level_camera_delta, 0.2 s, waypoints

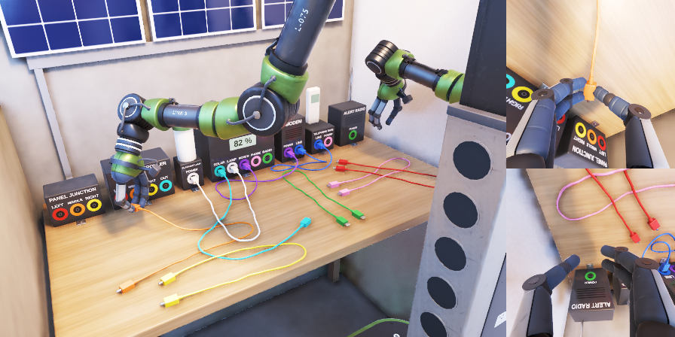R 404 451 1201, -8 99 15, -88 0 -47, 31, tips 0 -24 145, 12 23 146, -12 23 147. L -324 512 843, -6 100 6, -36 4 -93, 10, tips 0 12 143, 12 -14 147, -12 -15 146. Base. Camera 584, -2 45 89, 100 4 0

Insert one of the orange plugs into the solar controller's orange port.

R500500500500500500501t500500500m500500500 L498506535502541500490t500465477i500535479m500535480
